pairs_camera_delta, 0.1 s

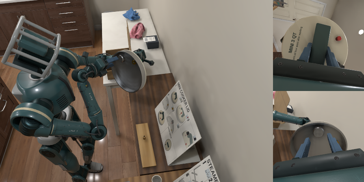R -122 -153 1130, 68 -39 62, 47 -42 -78, 51. L -12 -130 1214, -19 49 -85, -2 -87 -50, 40. Base. Camera 1196, -5 -69 -72

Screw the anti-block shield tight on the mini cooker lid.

R: position x=-15 y=+41 z=-25 rotation rx=-2.1 ry=-0.5 rz=+2.0 | L: position x=-1 y=-1 z=-2 rotation rx=-0.6 ry=-0.2 rz=+0.2 grip=-40 | base forward=+0 left=+0 turn_left=+0.0
